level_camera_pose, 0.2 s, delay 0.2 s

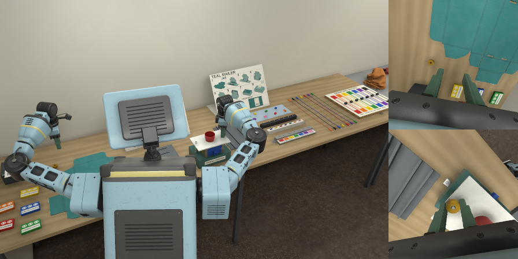R 150 1061 1438, 0 100 0, -21 0 -98, 26. L -710 993 1270, 0 100 -1, 41 -1 -91, 41. Base. Camera 2002, -1 58 81, 100 1 0
R538765610500600500479500402026 L323748567500600499541499409041 B500500500

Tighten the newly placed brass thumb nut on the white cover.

R538765610500600500483500402014 L323748568
